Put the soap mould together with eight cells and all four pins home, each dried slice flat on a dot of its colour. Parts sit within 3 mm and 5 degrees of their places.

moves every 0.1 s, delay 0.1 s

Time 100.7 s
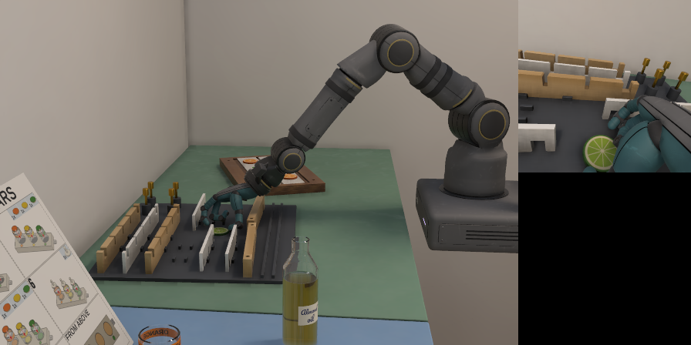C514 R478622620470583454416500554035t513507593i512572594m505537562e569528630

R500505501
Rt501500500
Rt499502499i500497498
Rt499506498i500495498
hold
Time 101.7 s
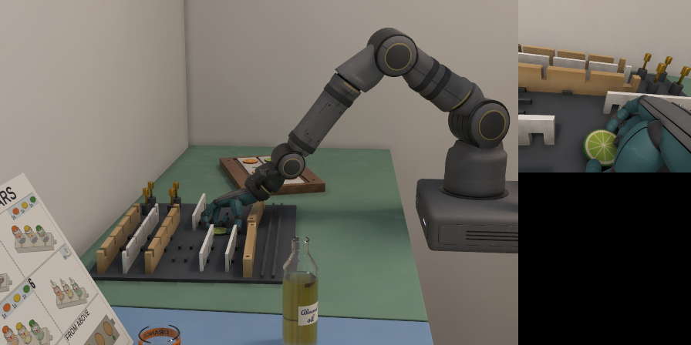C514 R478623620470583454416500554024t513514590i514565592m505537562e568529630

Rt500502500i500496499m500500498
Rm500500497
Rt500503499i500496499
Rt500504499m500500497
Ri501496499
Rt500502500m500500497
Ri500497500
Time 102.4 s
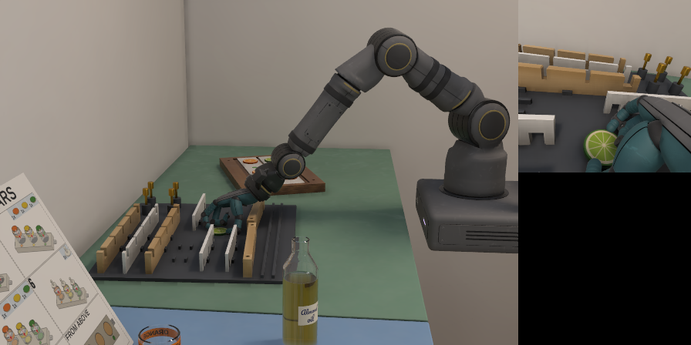C514 R478623620470583454416500554024t514514590i514564591m505537557e568529630

Rm500500499
Rm500500501
hold
R500496500
R500492500t500503499i501497499m500500499
R500484500
R500477501t500502499
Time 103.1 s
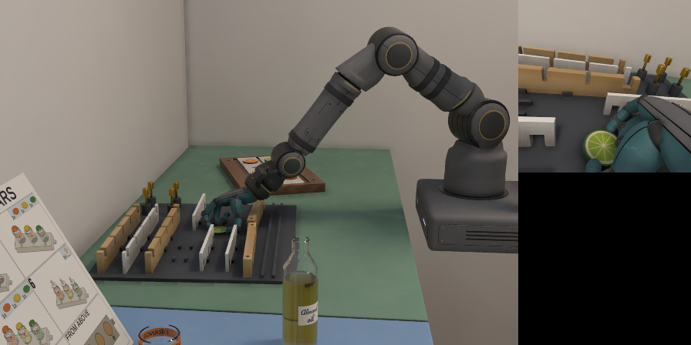C514 R478622620470583454416500554024t514514591i514564591m505537556e569527630

R500466505
R501458512m500500501
R504459529
R508467547500501500500
R510479563500502500500
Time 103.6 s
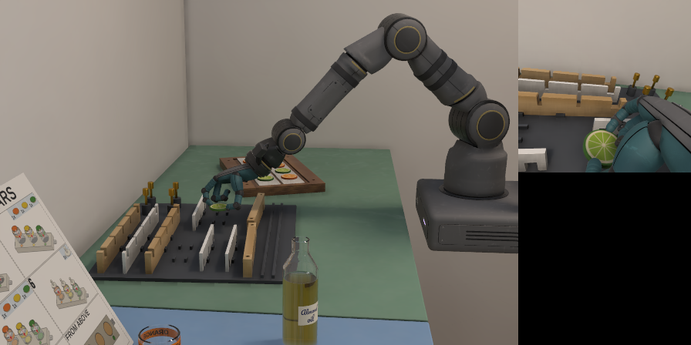C514 R478608627470583454416500555023t514514591i514564591m505537557e575519638

R512488570500503500500i500497499
R512494572500503500500
R512496573499503500500
R512498573499503500500
R512499574
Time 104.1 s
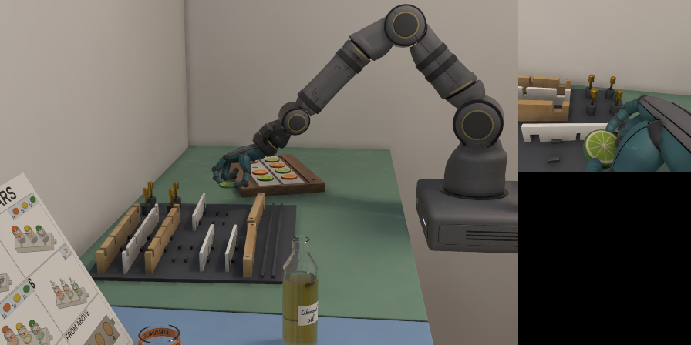C514 R483605654468583455419500558023t514514591i514564591m505537557e581517659

R512499574500503500500
R512499574
R512499574500503500500
R512499575
R512499575499503501500
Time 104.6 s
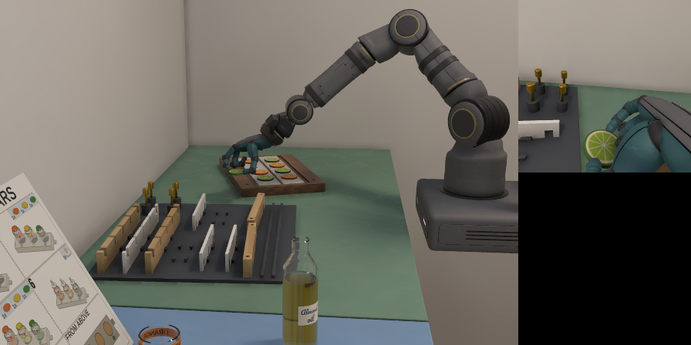C514 R487605682467584456420500561023t514515591i514564591m505537557e590524682

R513499575499503501500
R513499574500503501500e530539543
R512499574500503501500e527541537
R512500574500503500500e522542531
R512501574500504500500e516542525
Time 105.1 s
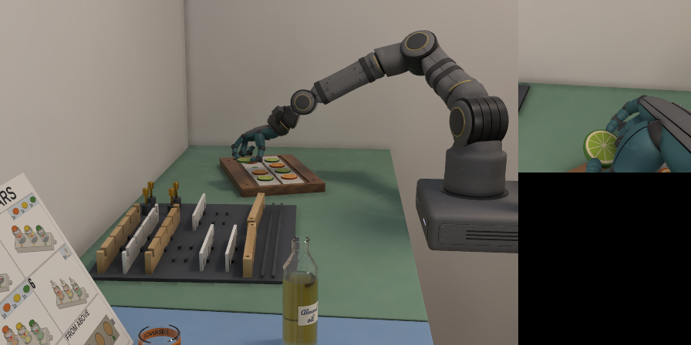C514 R491605711465583457423500563023t514515591i514564591m505537557e601539699

R512504573500504500500e510541519
R512507572500504501500
R511512567
R510517561
R508521545500501500500
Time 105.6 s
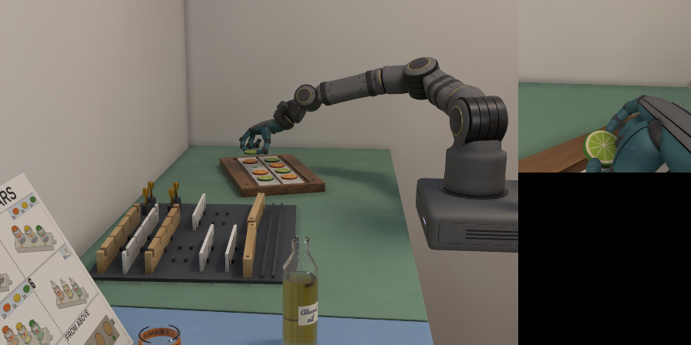C514 R496607738463583458425500567023t514515591i514564591m505537557e602555705

R505522528
R503517514t500503499i500496499m500500499
Rm500500498
Rt500502500i500497500
Rm501500500
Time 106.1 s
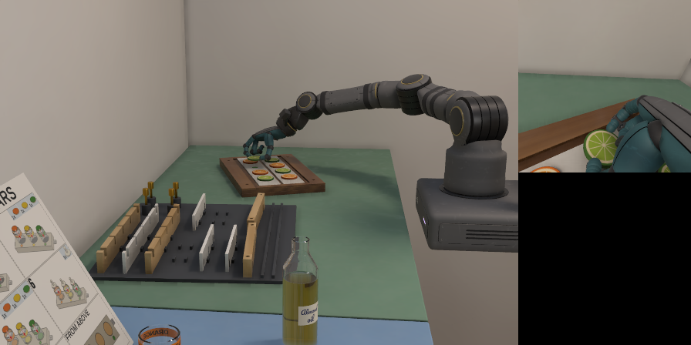C514 R497613745462583458426500567023t514515591i513564591m505537555e599562705

Rm500500501
hold
hold
hold
R500499499
hold
R499499499
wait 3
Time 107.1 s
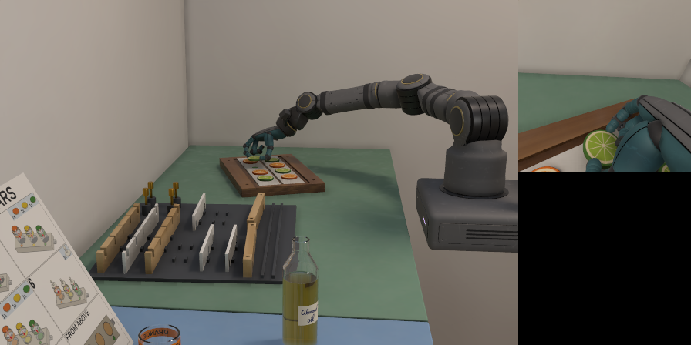C514 R497613745462583459426500567023t514514591i513563592m505537556e599562705

hold
R501506500
R501513500
R502517500
R501516500t499501499i500498499m500500501
R500511500t500501500i500499500m500500501
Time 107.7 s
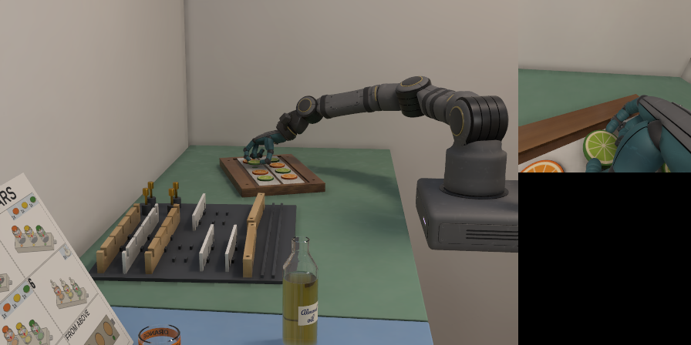C514 R497617745462583459426500567023t514514591i513563592m505537556e599564705

R500506500t500499500i500501500m500500499
Rt500498500i500501500m500500499
Rt499498500i500502500
Rt499497500i499503500
Rt500495502i499507501m500500501
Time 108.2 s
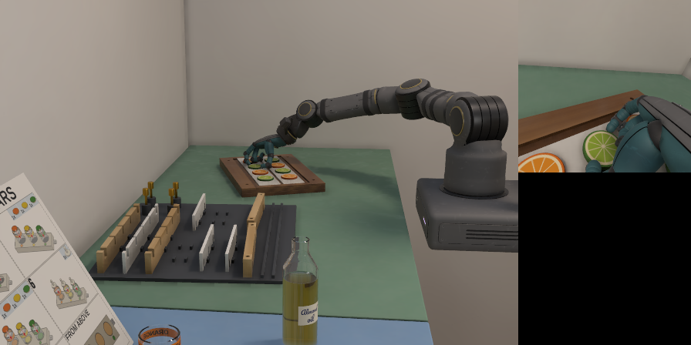C514 R497619745462583459426500567027t513512591i513565592m505537556e599565705

Rt500495502i499506502m500500504
Rt502496502m500500505
Rt500497501i500503501
Rm500500503
Rt500499500i500503501
Rt501499500
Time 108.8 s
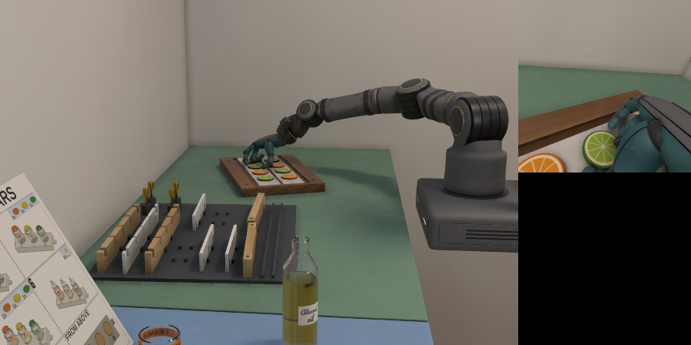C514 R497619745462583459426500567036t515506593i513572594m505537562e599565705

hold
Rt499500500
Rt498501500
hold
R499500500t500501500
R499493500
R499485500t499500500
R500480500
R500479499i500499500
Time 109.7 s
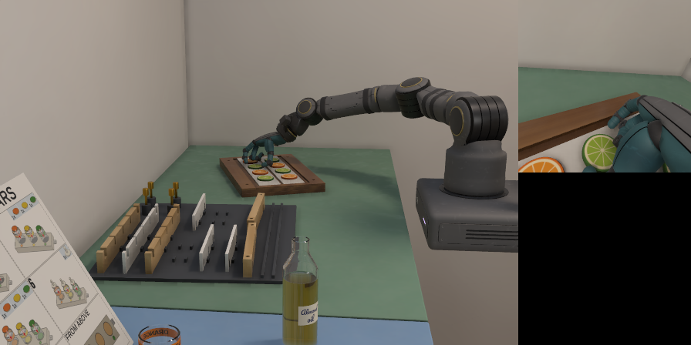C514 R497616745462583459426500567035t513507593i513573594m505537562e599563705

R500485500
hold
hold
hold
hold
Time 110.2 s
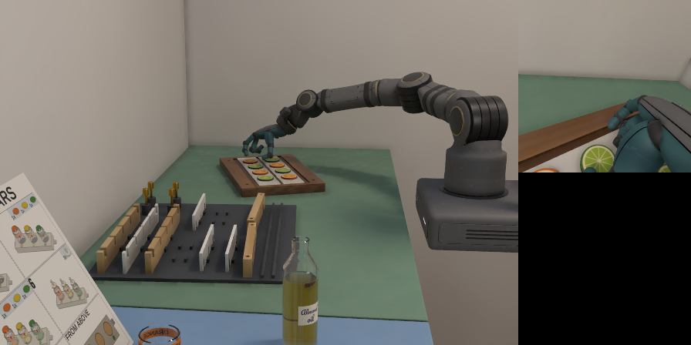C514 R497612745462583459426500567035t513507593i513572594m505537562e599561705

hold
Rt512506503i500506501m500500504
Rt534524501i502521502m499509527
Rt545544491i505535497m498545543
Rt534558476i508538488m498582525
Rt506560467i507524488m500583496
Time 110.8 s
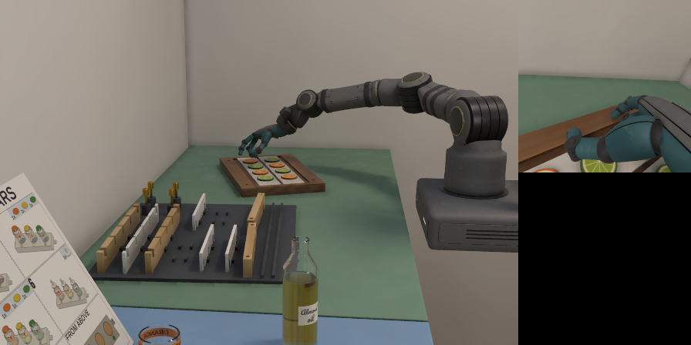C514 R497612745462583459426500567034t559544588i517606592m503577607e599561705

Rt490543473i505511492
Ri503505496m501511492
Rt492504499i499494506m500497503
Rt495489509i493469520m499465516
Rt491475513i492441523m500427501
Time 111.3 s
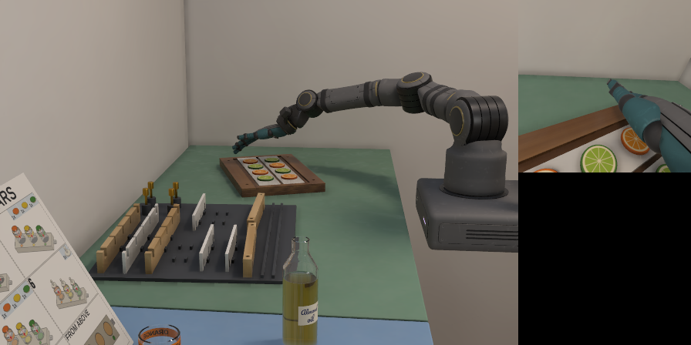C514 R497612745462583459426500567016t549584565i519609593m504616598e599561705

Rt481465508i495433513m501421471
Rt473464498i499454503m502449457
Rt478473494m501483468
Rt488485496i500495499
Rt494493498i500499500
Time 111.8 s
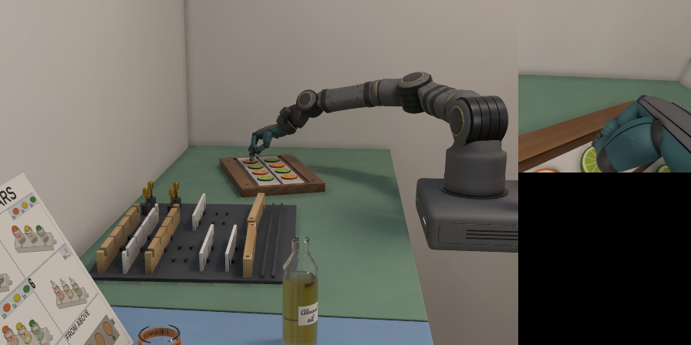C514 R497612745462583459426500567000t521541569i514545606m505537564e599561705

R500498498t498497499i500499500
R500490494t498498499i501495498
R500481486
R500476468503500499500i500497499e519465498
R501476449507500498500i500497499
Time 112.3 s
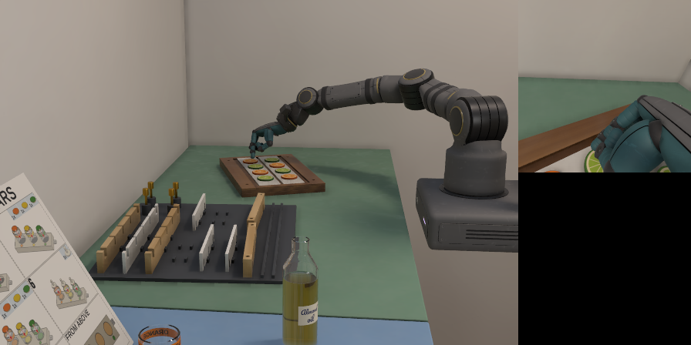C514 R497608742462583459426499567000t518538568i515541604m505537563e602556705

R502483433510499498500
R503491425512499497500i500499500
R502498421512499497500
R500501420511499497500
R499502423510499497500i500501500
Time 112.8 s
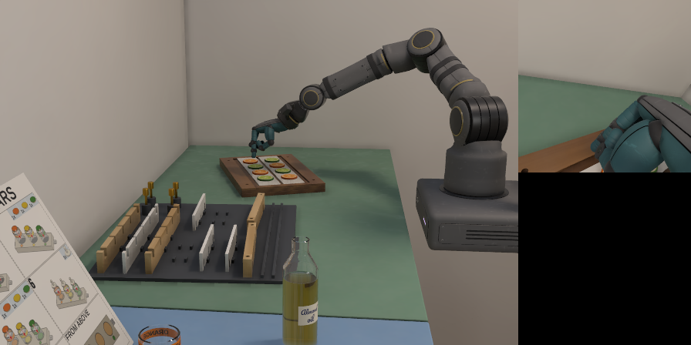C514 R498604715466590472425492566000t518537568i515540604m505537563e601528692

R497499427510499498500
R494496432510500498500
R491494435510500499500
R488494436510500499500i500501501
R487496436510500499500
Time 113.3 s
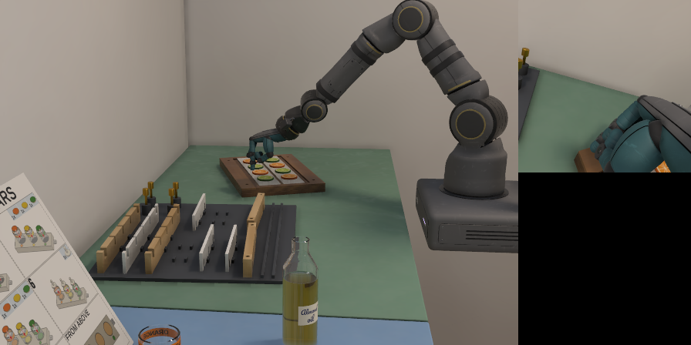C514 R496605688468593483424485563000t518537568i515539604m505537563e586513658

R487497434510500499500
R489498431511500499500
R492498428511499498500
R497499425512499498500
R501498423512499499500
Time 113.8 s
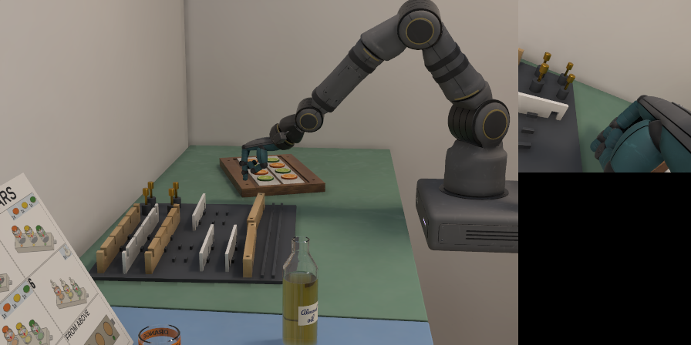C514 R492604662470595496424479561000t518537568i515540604m505537563e583516625

R507498421512499499500
R512497421512499500500
R516498421513499500500
R519500423513499500500
R520506427512499500500
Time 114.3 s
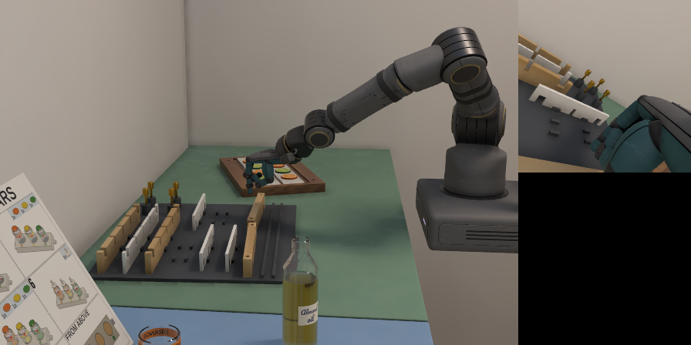C514 R497604632471595511423470556000t518537568i515540604m505537563e598532592

R519513435510499499500
R515519452
R509522471
R504517487
hold
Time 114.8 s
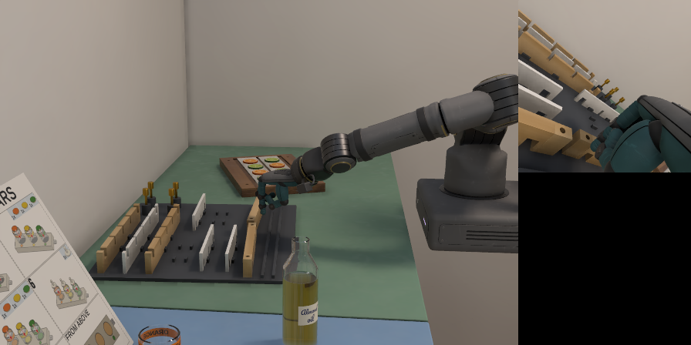C514 R503610614472594519422466553000t518537568i515540604m505537563e610548581

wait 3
R500500501
hold
hold
R500500502
hold
hold
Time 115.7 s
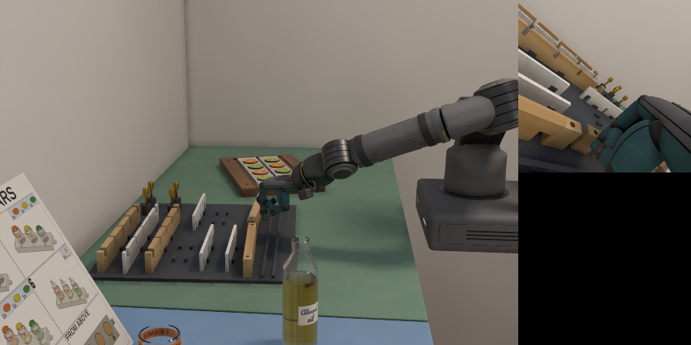C514 R503612614472594519422466553000t518537568i515540604m505537563e610548581

hold
hold
R499508501
R499515500
R499521500
R500521500
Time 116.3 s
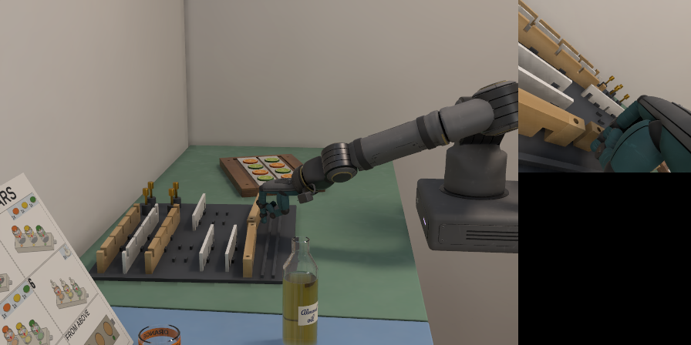C514 R503615614472594519422466553000t518537568i515540604m505537563e609551580

R500519501
R501515501
R505510501
R510505501
R515502500
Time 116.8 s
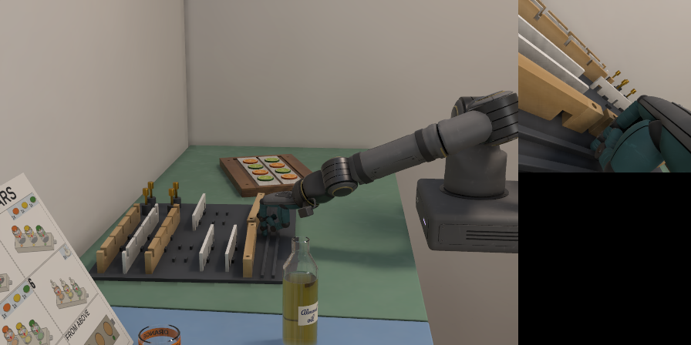C514 R504621614472594519422466553000t518537568i515541605m505537563e609554579

R518501500500500500500i499500500
R520500500i500498499
R520500500i500497499
R519500500
R517500500i501493498
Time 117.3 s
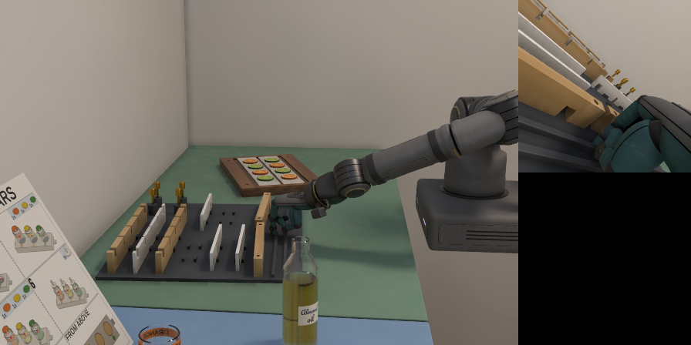C514 R510621613471594519422466552000t518537568i514547606m505537563e616553579

R511500500
R504500501i501491497
Ri501491497
hold
R500500500i501492498
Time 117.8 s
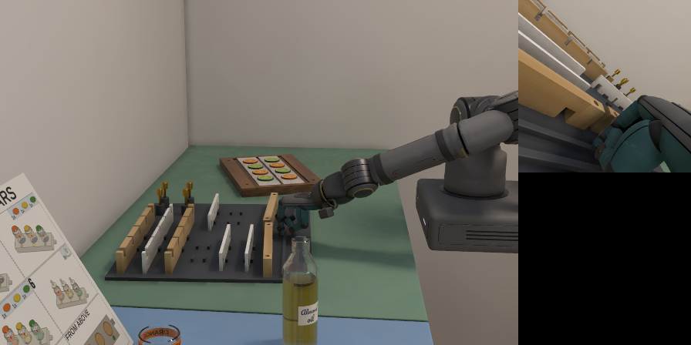C514 R513621614472594519422466553000t518537568i514543605m505537563e618553579

Ri501492497
hold
Ri501492497
R501499500
R501492500i501494498
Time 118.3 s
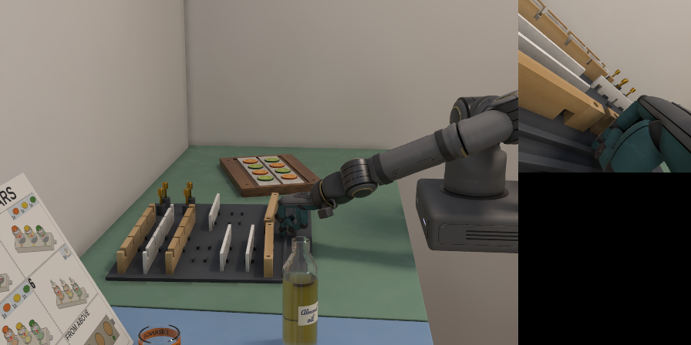C514 R512621614472594519422466553000t518537568i515539604m505537563e618553579

R501482500i501494498
R501475500
R501473500
R499480501i499503501
R499488501i499504502
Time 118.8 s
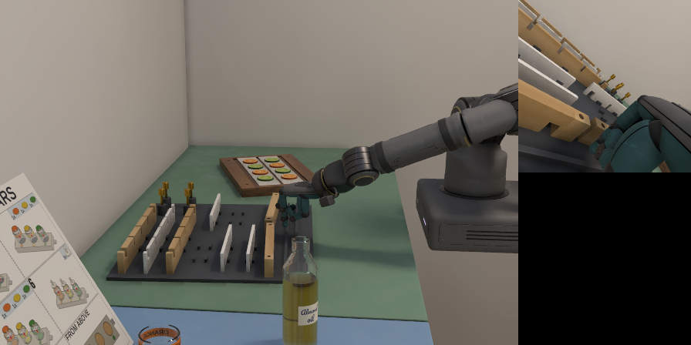C514 R513613613472594519422466552000t518537568i515536603m505537563e619548580

Ri500502501
Ri500502501
hold
hold
R499492501
R499486501
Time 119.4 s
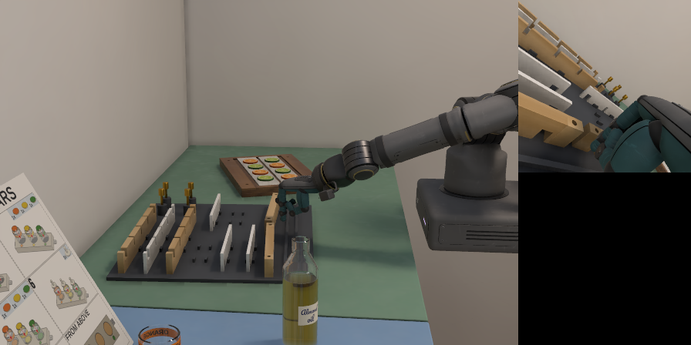C514 R513612613472594519422466552000t518537568i515540605m505537563e620547580

R500481501
R500482501
R500487501
hold
hold
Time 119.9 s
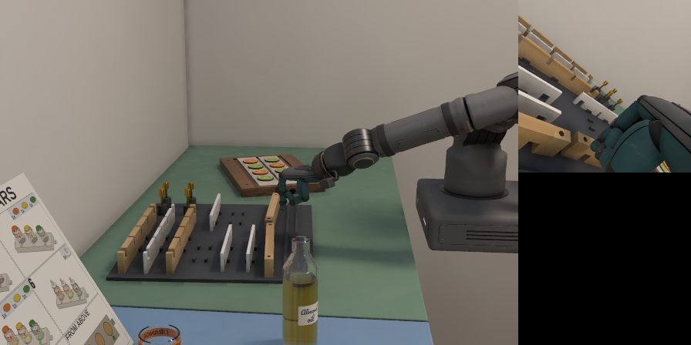C514 R513606613472594519422466553000t518537568i515540605m505537563e621544581

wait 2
Rt500500502i499503501
Rt499498515i499515503m500501509
Rt497484532i500532504m499512529
Rt496464534i501540500m499531539
Rt496456521i503537497m499548532
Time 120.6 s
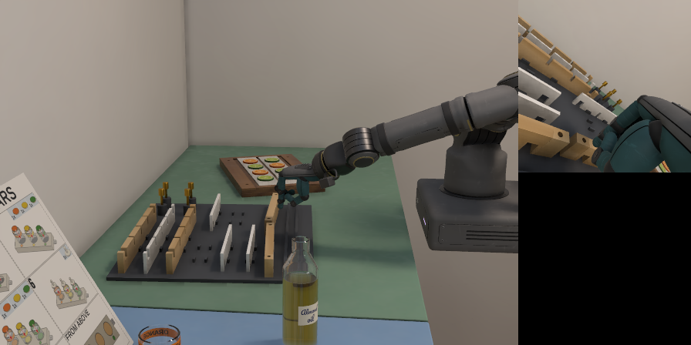C514 R513606613472594519422466553006t516531591i514559608m504541583e621544581

Ri504523496m500537515
Ri503512497m500526502
Rt500493498
hold
R499499501
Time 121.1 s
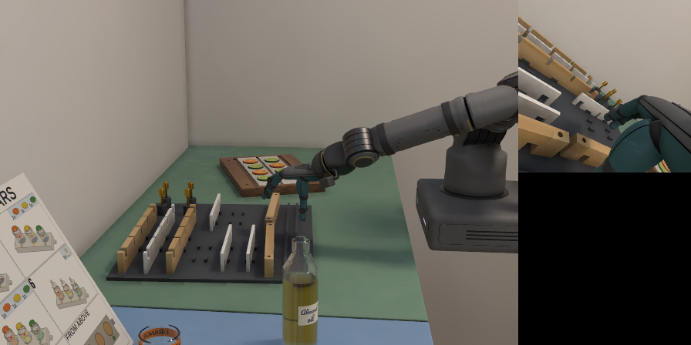C514 R513606613472594519422466552081t513491604i518589604m504588605e621544581

R494495500
R487489498t500505501i500498500m500498500
R475486496500498499500t500512501i500493501m500492500
R464486494499495498500t500517501i500488501m500487500
R457490493498489496500t500514500i500486500m500487500
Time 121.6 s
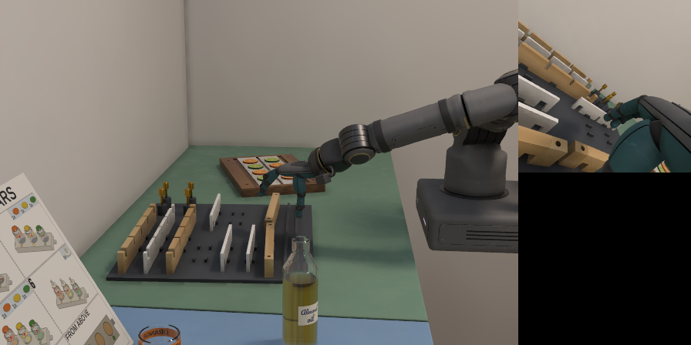C514 R509603612472594519421466552074t513498604i518584605m504584605e616542582

R454493493498484494500t500513500i500488500m500488500
R450496492497481493500t500514500i500489500m500488500
R445497491497479493500t500514500i500487500m500488500
R441498490496478493500t500507500i500488500m500488500
R440498489496478493500i500495500m500490500
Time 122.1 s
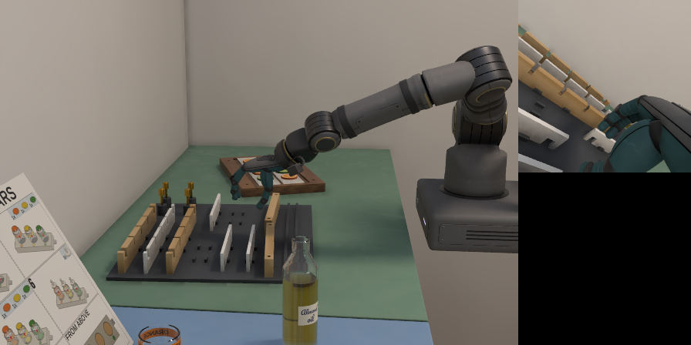C514 R490601608478597512410475535033t513519604i518564605m504565605e595532593

R444499490496478493500t500502500i500495500m500495500
R450500491496478493500m500497500
R452502492497482495500t500501500
R453506493497488497500
R461512494498493498500t500501500i500498500
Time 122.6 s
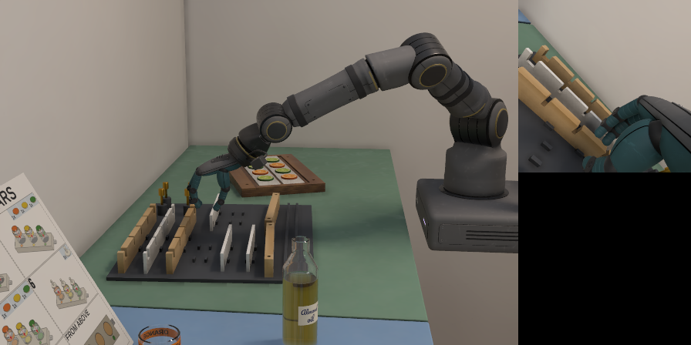C514 R470602604485599503402485510024t513521604i518557605m504557605e575533610

R472517495t500505499i500496499m500498499
R485515497t499500500i500499500m499500500
Rt500500501i500501500m500500501
Rt500499501m500501501
hold
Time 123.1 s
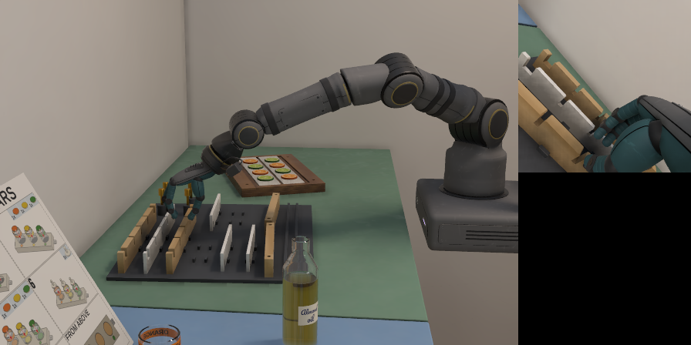C514 R461607602487599501401487506022t512522605i518556605m503557606e568541612

hold
R500506501
R501512501
R501516501
R501517501
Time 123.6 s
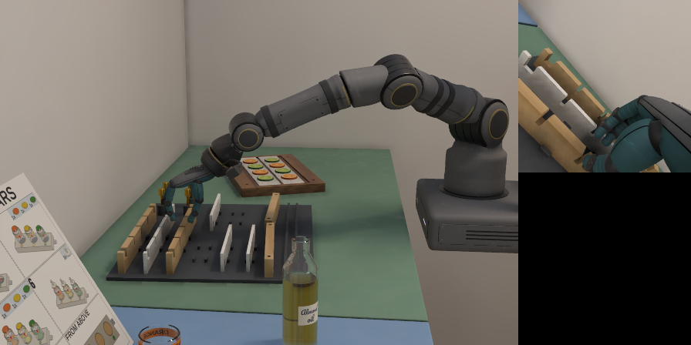C514 R461609602486599501401486506022t513522605i518556605m503557606e567542612

R500516501
R500516501
R500515501
R500513501
R500510501
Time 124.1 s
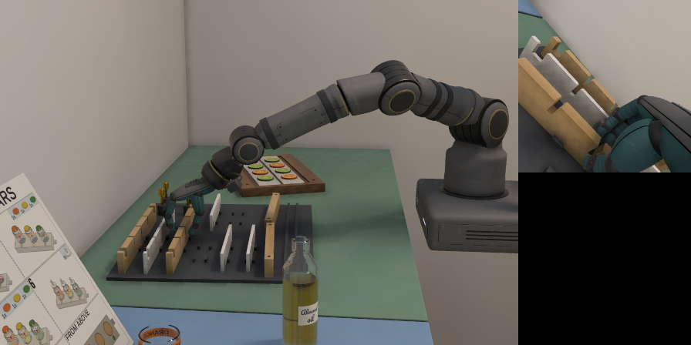C514 R461615602486599501401486506022t513522605i518556605m503557606e566545612

hold
hold
Rt500504499i500498500m500496499
Rt500507499i500495500m500494499
Rt500506500m500494500
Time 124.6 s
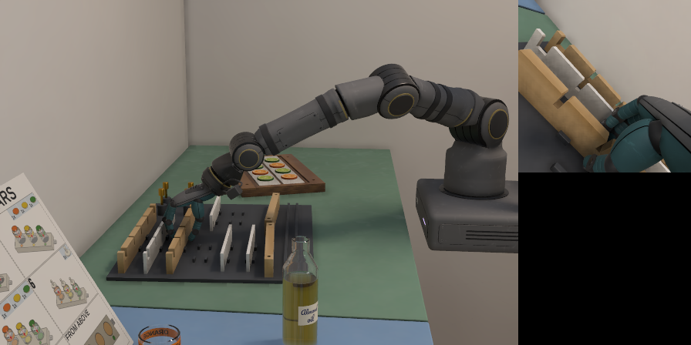C514 R461617602486599501401486506019t513524605i518555605m503555605e566546612

Ri500495500m500495500
Rt500503500i500495500m500495500
Rt500499500i500495500m500499500
Rt500503499i500499499m500499499
Rt501509497i499497498m500498498
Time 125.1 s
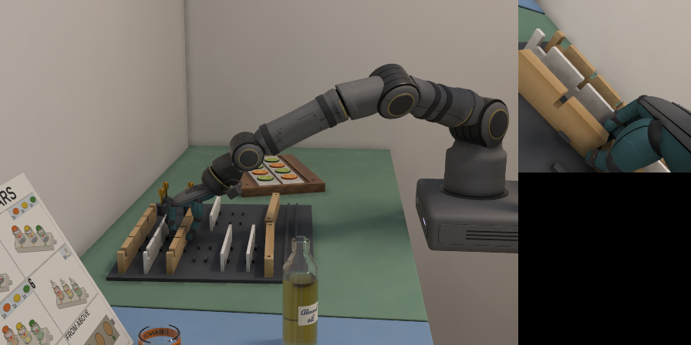C514 R461617602486599501401486506010t513527605i518549606m503550606e566546612

Rt501514495i499494497m500496498
Rt501515495i499492497
Rt501513496
Rm500495498
hold
